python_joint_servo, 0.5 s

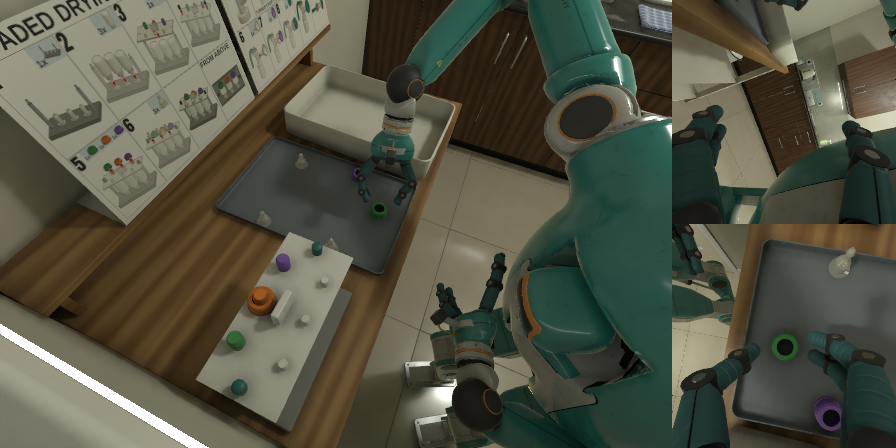R joints 55 118 -67 132 -62 39 -149, 306 -340 66, 10 39 -92, 96 -26 0, 52, tips 0 -35 145, 12 34 147, -12 34 147. L joints 2 -1 -31 121 72 -83 88, 159 -140 45, -31 -94 -12, -40 1 92, 126, tips 0 75 145, 12 -74 147, -12 -74 147. Torso joints 451. Base. Camera 472 116 630, -8 -56 -82, -100 8 4
right.servo_j([0.954, 2.059, -1.165, 2.313, -1.089, 0.685, -2.593])
right.gripper.move(0.052)
right.move_thumb(0.000, -0.035, 0.145)
right.move_index(0.012, 0.034, 0.147)
right.move_middle(-0.012, 0.034, 0.147)
left.servo_j([0.035, -0.012, -0.548, 2.104, 1.248, -1.442, 1.529])
left.gripper.move(0.126)
left.move_thumb(0.000, 0.075, 0.145)
left.move_index(0.012, -0.074, 0.147)
left.move_middle(-0.012, -0.074, 0.147)
torso.move(0.451)
base.move(0.000, 0.000, 0.000)

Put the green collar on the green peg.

right.servo_j([0.895, 1.979, -1.196, 2.278, -1.183, 0.622, -2.575])
right.gripper.move(0.046)
right.move_thumb(0.000, -0.032, 0.145)
right.move_index(0.012, 0.030, 0.147)
right.move_middle(-0.012, 0.031, 0.146)
